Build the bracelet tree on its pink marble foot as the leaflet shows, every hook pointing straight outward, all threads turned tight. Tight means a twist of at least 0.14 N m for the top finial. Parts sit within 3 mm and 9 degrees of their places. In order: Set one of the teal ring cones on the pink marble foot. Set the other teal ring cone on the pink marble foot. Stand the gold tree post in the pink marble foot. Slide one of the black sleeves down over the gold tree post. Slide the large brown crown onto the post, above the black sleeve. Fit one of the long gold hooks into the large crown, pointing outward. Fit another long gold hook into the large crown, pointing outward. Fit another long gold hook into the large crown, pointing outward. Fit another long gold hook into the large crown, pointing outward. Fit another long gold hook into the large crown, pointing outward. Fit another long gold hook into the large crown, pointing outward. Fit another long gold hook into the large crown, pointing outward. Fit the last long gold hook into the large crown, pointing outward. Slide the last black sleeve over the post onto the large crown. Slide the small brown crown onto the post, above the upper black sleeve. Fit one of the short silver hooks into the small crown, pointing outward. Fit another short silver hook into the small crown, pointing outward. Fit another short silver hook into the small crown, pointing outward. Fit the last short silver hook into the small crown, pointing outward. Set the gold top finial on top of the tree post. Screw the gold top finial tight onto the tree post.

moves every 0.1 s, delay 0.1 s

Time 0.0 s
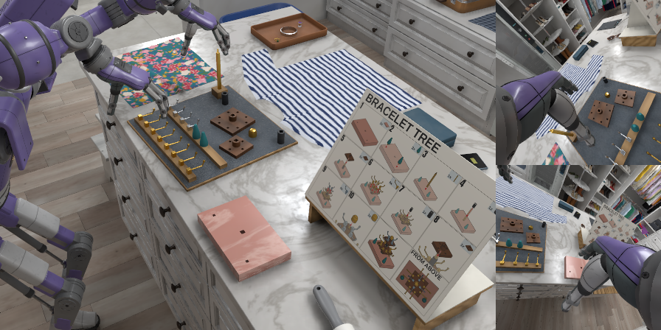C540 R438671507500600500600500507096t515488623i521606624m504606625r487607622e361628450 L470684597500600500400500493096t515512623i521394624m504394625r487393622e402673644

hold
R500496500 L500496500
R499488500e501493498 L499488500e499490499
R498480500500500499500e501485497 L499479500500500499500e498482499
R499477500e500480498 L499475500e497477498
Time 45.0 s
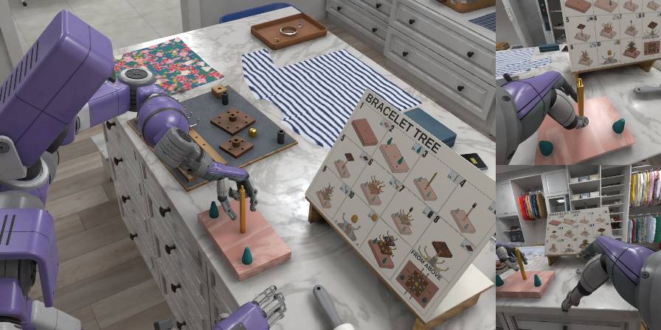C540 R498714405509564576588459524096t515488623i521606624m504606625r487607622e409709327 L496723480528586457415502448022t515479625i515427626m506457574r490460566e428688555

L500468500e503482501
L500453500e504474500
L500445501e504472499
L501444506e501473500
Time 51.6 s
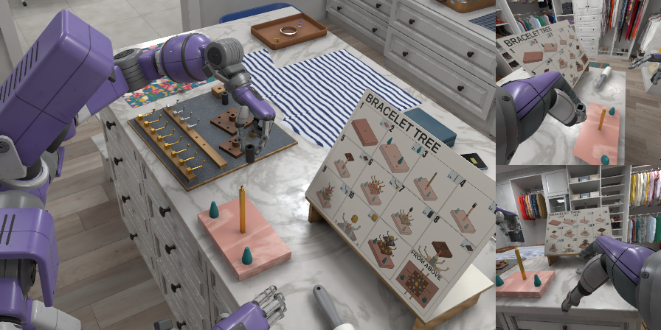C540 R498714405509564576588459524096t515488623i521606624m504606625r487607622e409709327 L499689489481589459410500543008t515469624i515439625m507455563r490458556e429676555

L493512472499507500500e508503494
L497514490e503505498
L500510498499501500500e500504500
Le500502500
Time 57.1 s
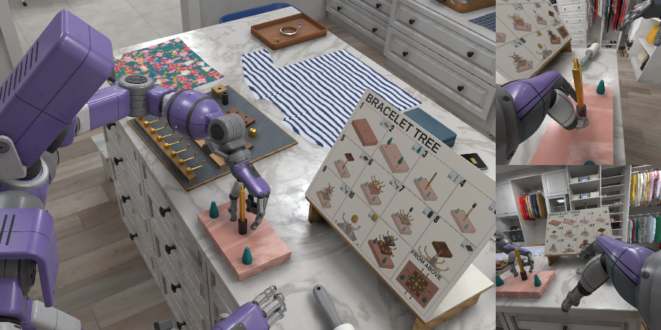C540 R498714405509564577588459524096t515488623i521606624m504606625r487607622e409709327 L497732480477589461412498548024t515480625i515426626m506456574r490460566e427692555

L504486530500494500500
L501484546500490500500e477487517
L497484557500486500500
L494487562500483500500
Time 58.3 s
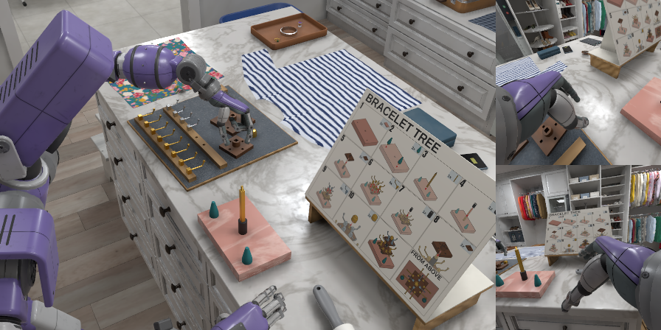C540 R498714405509564577588459524096t515488623i521606624m504606625r487607622e409709327 L491721550510590457403500478024t515480625i515426626m506456574r490460566e387680570

L487502562500478500500
L488504561500480500500
L488507560501481500500
L488509561501482500500
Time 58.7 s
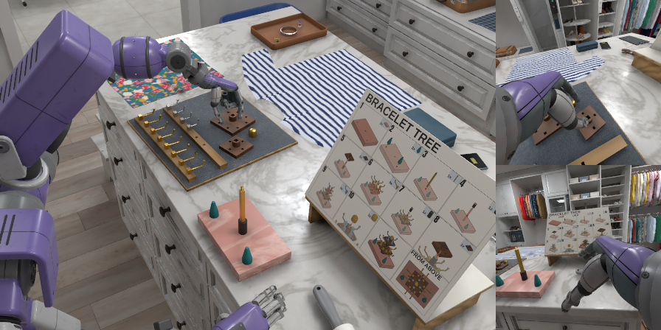C540 R498714405509564577588459524096t515488623i521606624m504606625r487607622e409709327 L487722578522589461414499448024t515480625i515426626m506456574r490460566e380678571

L490513557501484500500
L494517548501487500500
L499519530501491500500
L503517513501495500500
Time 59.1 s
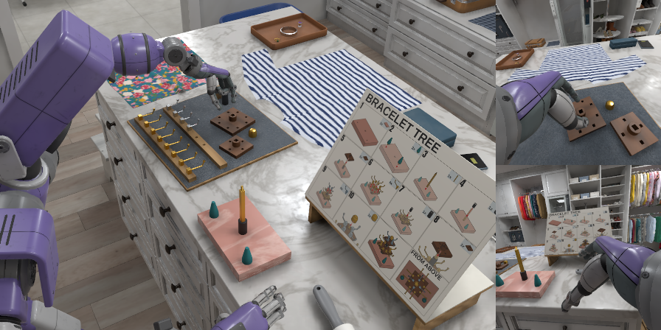C540 R498714405509564576588459524096t515488623i521606624m504606625r487607622e409709327 L483728601530590468428500431024t515480625i515426626m506456574r490460566e382680571

L503510503
hold
hold
L500500499
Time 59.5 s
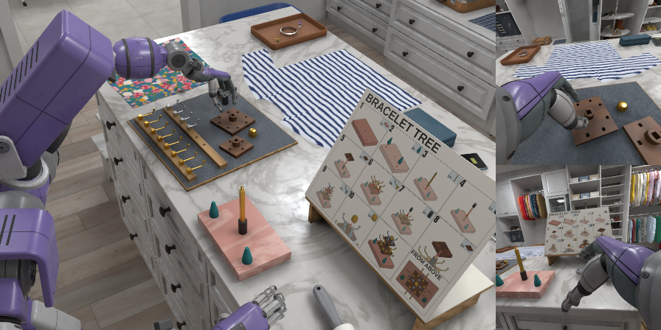C540 R498714405509564576588459524096t515488623i521606624m504606625r487607622e409709327 L484732603531590469430500429024t515480625i515426626m506456574r490460566e384681571

hold
hold
hold
L502505498
L504510496
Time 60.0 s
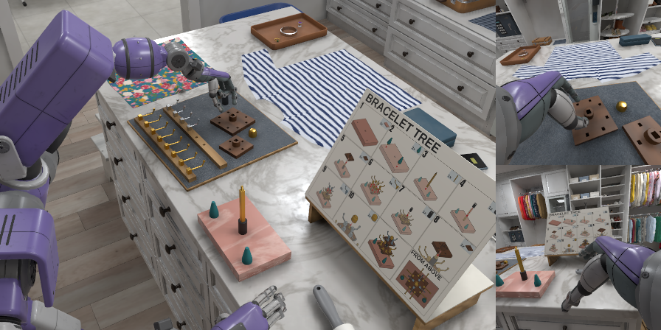C540 R498714405509564576588459524096t515488623i521606624m504606625r487607622e409709327 L484732603531590470430500429024t515480625i515426626m506456574r490460566e384681571

L506515494
L507516494
L506513495
L504508496
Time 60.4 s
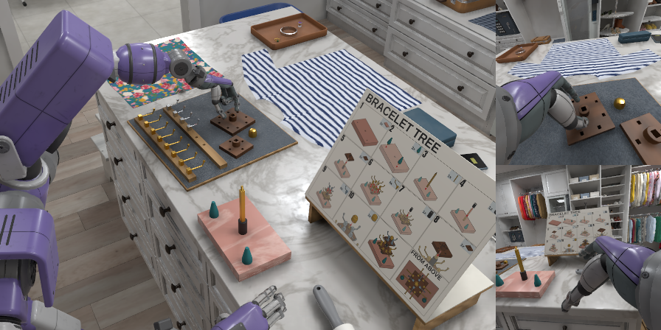C540 R498714405509564576588459524096t515488623i521606624m504606625r487607622e409709327 L487738600531590469430500429024t515480625i515426626m506456574r490460566e386683570

L502505498
L501502499
hold
hold
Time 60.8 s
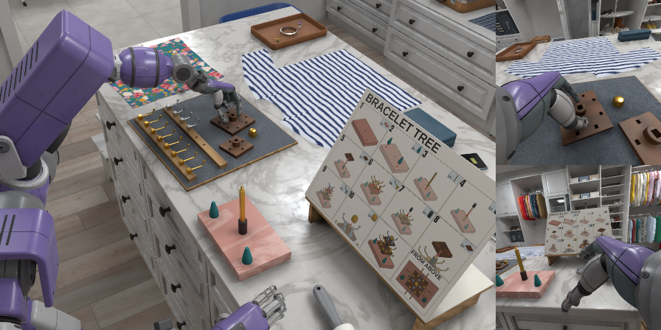C540 R498714405509564576588459524096t515488623i521606624m504606625r487607622e409709327 L488740599531590470430500429024t515480625i515426626m506456574r490460566e386684570

Lt500497500i500503500
Lt500494500i500505500
Li500505500
Lt500495500i500505500
Lt500495500i500505500
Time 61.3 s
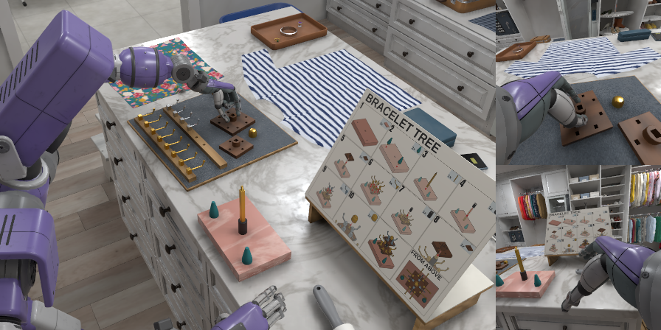C540 R498714405509564576588459524096t515488623i521606624m504606625r487607622e409709327 L488740599531590470430500429015t515474625i516431626m506456574r490460566e386684570

Lt500495500i500506500
Lt500495500i500506500
Lt500497499i500504499
Lt500490497i501511497m500500498r500500498
Lt501483494i502517494m500500497r500500497
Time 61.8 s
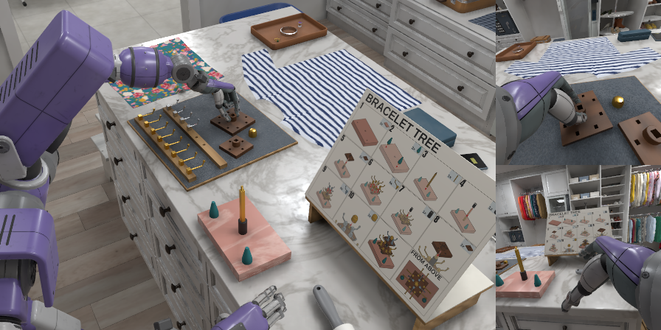C540 R498714405509564576588459524096t515488623i521606624m504606625r487607622e409709327 L488740599531590470430500429010t515471625i515436626m506456574r490460566e386683570

L500498500t502480493i503519493m500500497r500500497
L500487500t502479493i503520493m500500497r500500497
L500473499m500500497r500500497
L500458493m500500497r500500497
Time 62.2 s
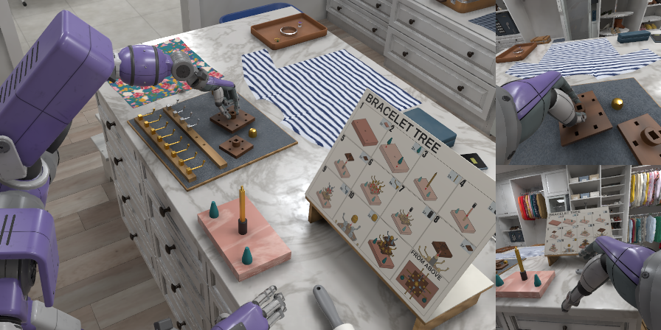C540 R498714405509564576588459524096t515488623i521606624m504606625r487607622e409709327 L488734599531590470430500429008t515470624i515437625m506456570r490460561e386682570

L501449484500501500500m500500497r500500497
L503453469500503500500
L504461455500503500500m500500497r500499497
L505467446500504500500
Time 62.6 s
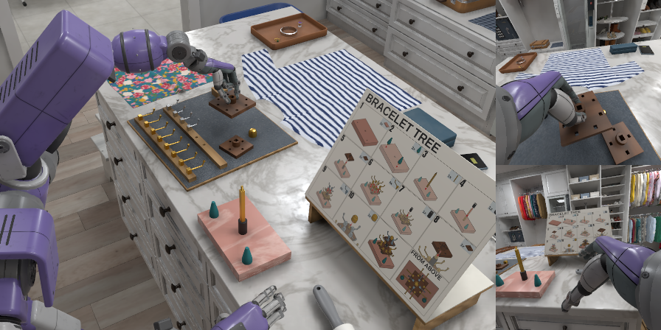C540 R498714405509564576588459524096t515488623i521606624m504606625r487607622e409709327 L489715586531590469428501431008t515470624i515437625m506456566r490459558e382678571

L505472443499504500500m500500497
L505475440499504500500m500499498r500499499
L505479441500505501500
L505480441499505501500
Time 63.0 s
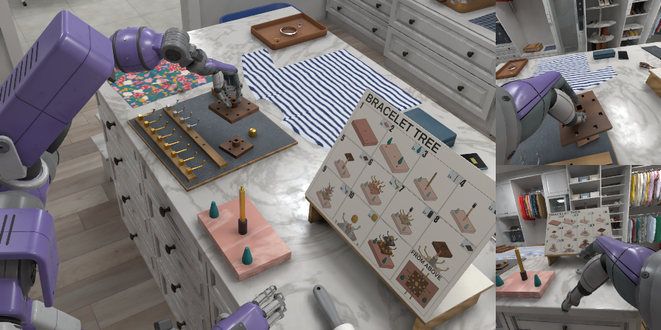C540 R498714405509564576588459524096t515488623i521606624m504606625r487607622e409709327 L490704561528590468424501435009t515470624i515437625m506455563r490458556e384678571

L505481439499505500500e522501499
L506483439500505500500e527500498
L506484439500506500500
L505485439499506500500
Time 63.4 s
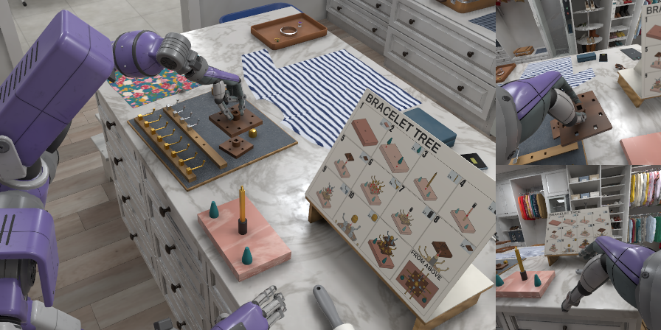C540 R498714405509564576588459524096t515488623i521606624m504606625r487607622e409709327 L492696534526590465419501441009t515470624i515437625m506455563r490458556e396678569

L505486439499505500500
L505489439500504500500
L506491438500504500500e547496482
L505494438499504501500
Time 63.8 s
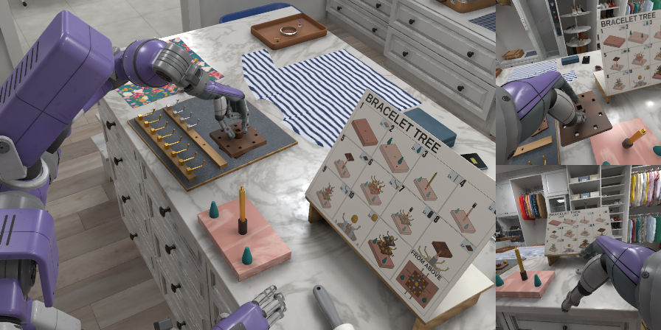C540 R498714405509564576588459524096t515488623i521606624m504606625r487607622e410709327 L494691507524590464416500446009t515470624i515437625m506455563r490458556e415678563

L505497437499504500500
L505505443500504500500
L504511451500503500500
L502514470500502500500
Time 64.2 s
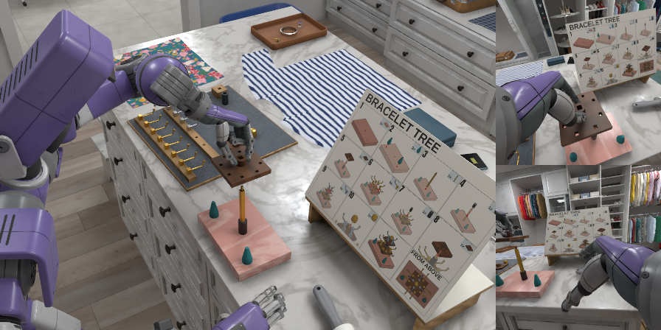C540 R498714405509564576588459524096t515488623i521606624m504606625r487607622e409709327 L496692482522590462413500451009t515470624i515437625m506455563r490458556e434679551

L501515489
L500509499
hold
L500500500
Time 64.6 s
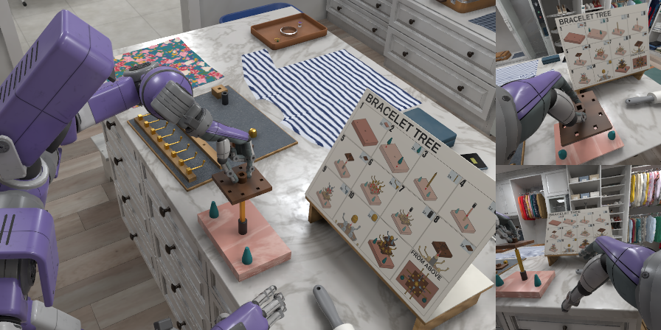C540 R498714405509564576588459524096t515488623i521606624m504606625r487607622e409709327 L496696479521590462413500451009t515470624i515437625m506455563r490458556e435681550

hold
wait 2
L500501501500499500500
L500502500500498499500
L500503500
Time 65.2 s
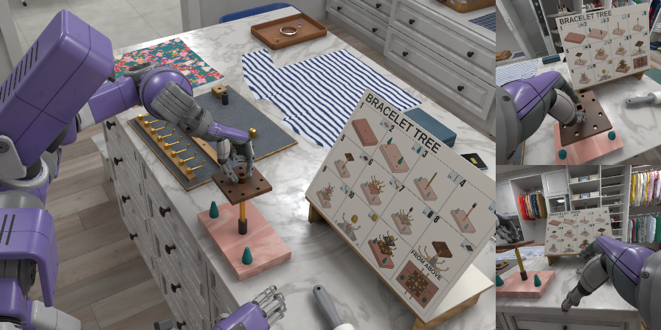C540 R498714405509564576588459524096t515488623i521606624m504606625r487607622e409709327 L496697479522590462413501450009t515470624i515437625m506455563r490458556e435681550

L500504500
L500505500
L500505500e499498501
L500504500
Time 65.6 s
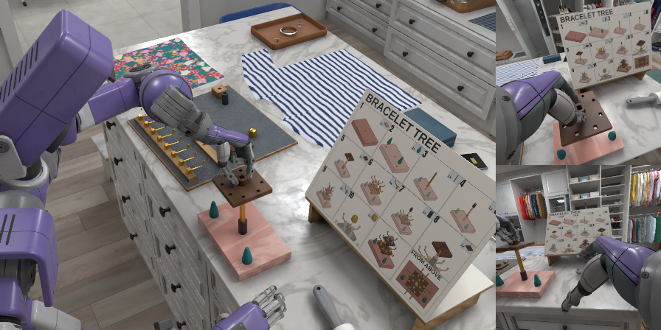C540 R498714405509564576588459524096t515488623i521606624m504606625r487607622e409709327 L496699479523590462413501450009t515470624i515437625m506455563r490458556e435682550

L500504500
L500504500
L500504500
L499504500
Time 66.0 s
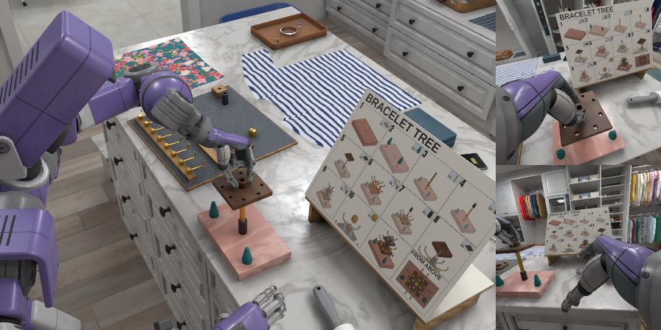C540 R498714405509564576588459524096t515488623i521606624m504606625r487607622e410709327 L496701479523590462413501450009t515470624i515437625m506455563r490458556e434682551

L499505500
L500504500
hold
hold
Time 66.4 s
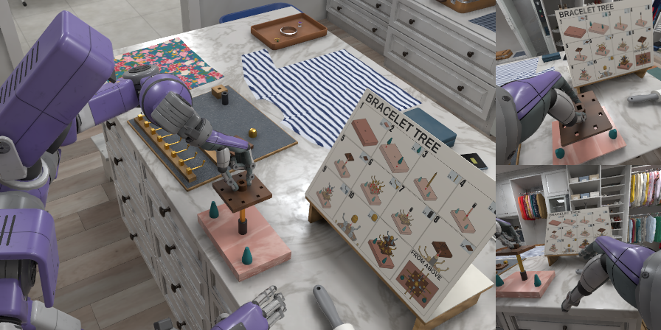C540 R498714405509564576588459524096t515488623i521606624m504606625r487607622e410709327 L496702479523590462413501450009t515470624i515437625m506455563r490458556e434683551

hold
L500506500
L500513500501499500500
L500522500
L499528499
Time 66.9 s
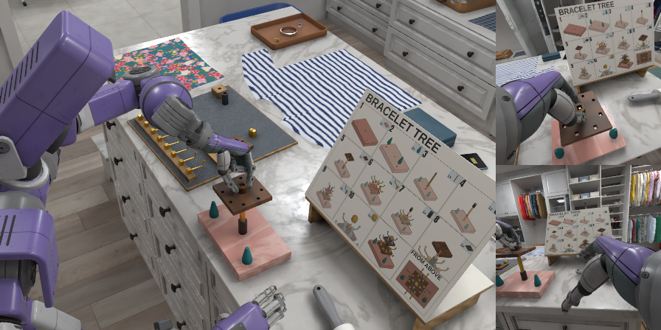C540 R498714405509564576588459524096t515488623i521606624m504606625r487607622e409709327 L496706479523590463414501449009t515470624i515437625m506455563r490458556e434686551

L499532500
L500531500
L500526500e495511501
L499520500499499500500e496507501
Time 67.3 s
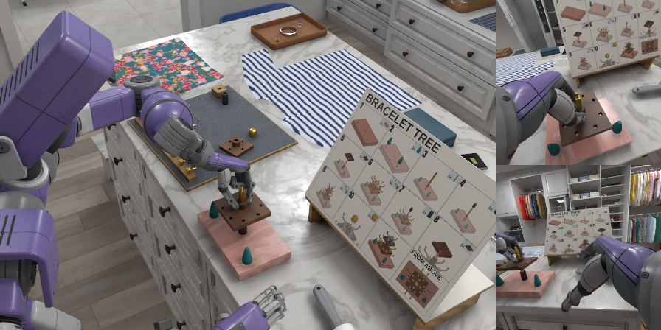C540 R498714405509564576588459524096t515488623i521606624m504606625r487607622e409709327 L496720479523590463414501449009t515469624i515437625m506455563r490458556e431693551

L500513500
L500509500
L500504500
hold
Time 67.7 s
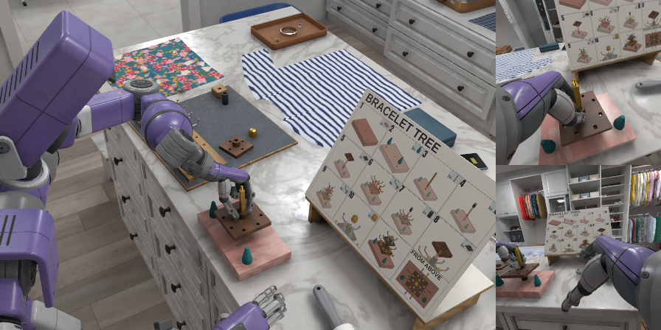C540 R498714405509564577588459524096t515488623i521606624m504606625r487607622e409709327 L496725479523590463414501449009t515469624i515437625m506455563r490458556e430695552

hold
Lt501490497i502510497
Lt500501500i500501500
Li500499500
Lt500501500i500499500
Lt500501500i500498500
Lt500502500i500498500
Lt500508500i500492500m500502503r500501504
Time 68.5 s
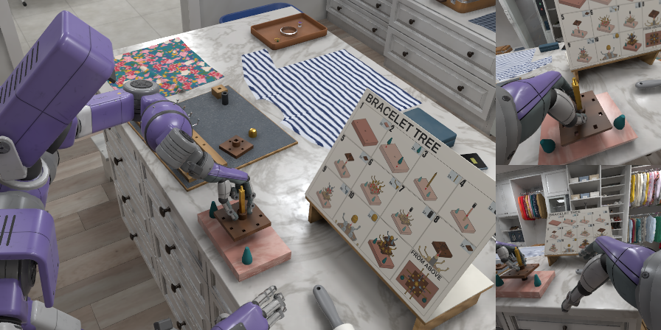C540 R498714405509564576588459524096t515488623i521606624m504606625r487607622e409709327 L496725479523590463414501449013t515472624i515433626m506455563r490458556e430695552

Lm500501503r500502506
Lm500502507r500502506
Lm500501507r500501505
Lm500500506r500500504
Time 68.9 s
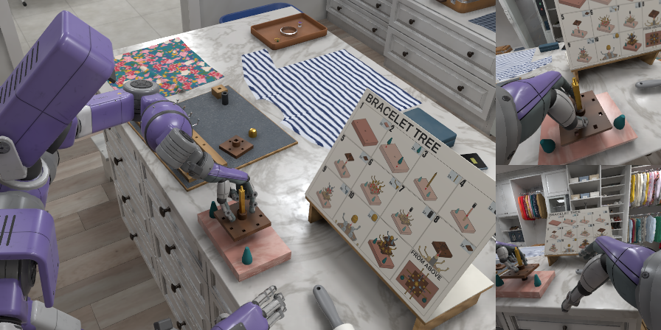C540 R498714405509564576588459524096t515488623i521606624m504606625r487607622e409709327 L496725479523590463414501449023t515479624i515426626m506457570r490460563e430695552

Lm500499504
hold
L499499502
L498496505501499500500
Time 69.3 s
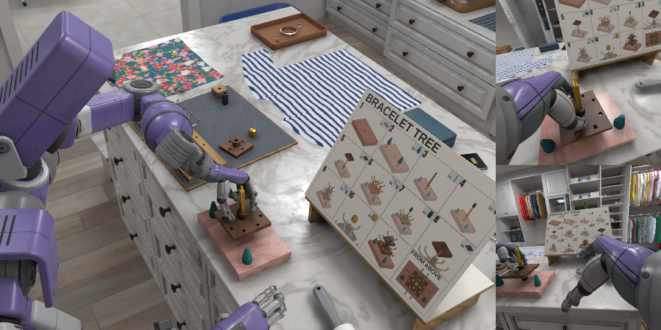C540 R498714405509564577588459524096t515488623i521606624m504606625r487607622e409709327 L496725479523590463414501449024t515480624i515426626m506456574r490460566e430695552

L496493509501498501500
L493491520503493503500
L490492536507484506500
L486495545510476509500e499486504
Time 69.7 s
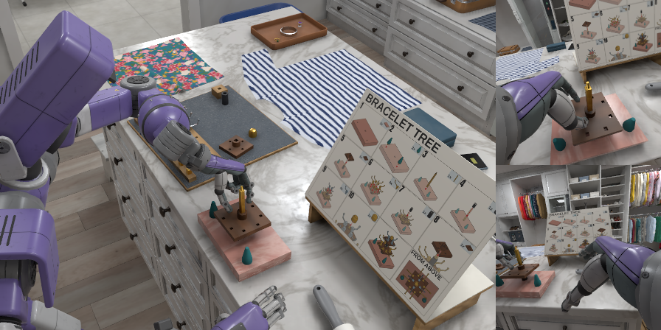C540 R498714405509564577588459524096t515488623i521606624m504606625r487607622e409709327 L493722489523593470421500438024t515480624i515426626m506456574r490460566e428692554

L483497547511471511500e504486500
L481500544511470513500e507483497
L479502540509469516500e507469499
L478503538508468517500e505452500
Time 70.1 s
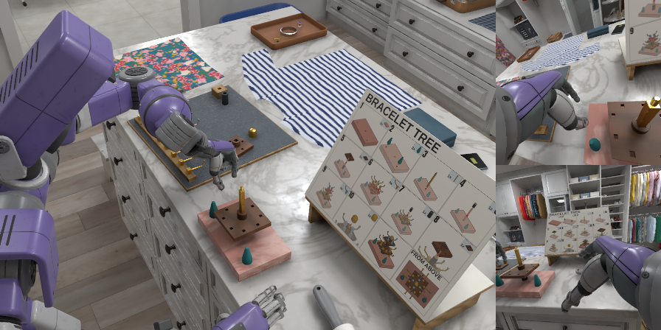C540 R498714405509564576588459524096t515488623i521606624m504606625r487607622e409709327 L484722509513599493455499411024t515480624i515426626m506456574r490460566e430682554

L477504537506468517500e502450498
L474503537504468518500e498457498
L472505535502469518500e495469500
Re500501500 L469507536500468518500e491478502
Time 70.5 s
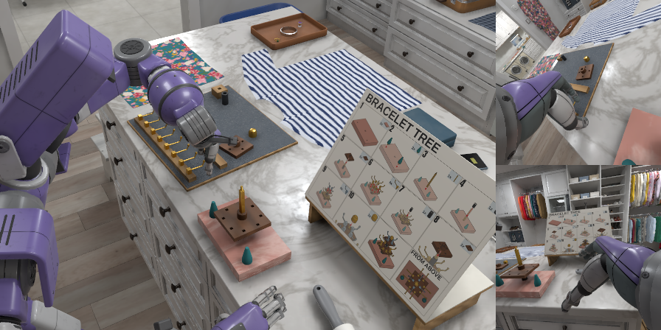C540 R498714405509564576588459524096t515488623i521606624m504606625r487607622e409710327 L473724525489599500500500400024t515480624i515426626m506456574r490460566e429665554

Re500501500 L466508535498468518500e487487507
L463510533496469517500e481494511
L461512530495473514500e477500514
L466513524495479511500e479505513
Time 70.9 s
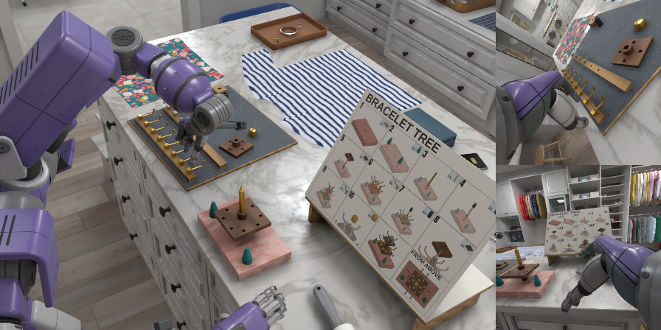C540 R498714405509564577588459524096t515488623i521606624m504606625r487607622e409710327 L456728539468594484544500410024t515480624i515426626m506456574r490460566e421662559

L478512514496487507500e486507509
L489509506498493503500e492505505
L496504501500498501500
L499501500
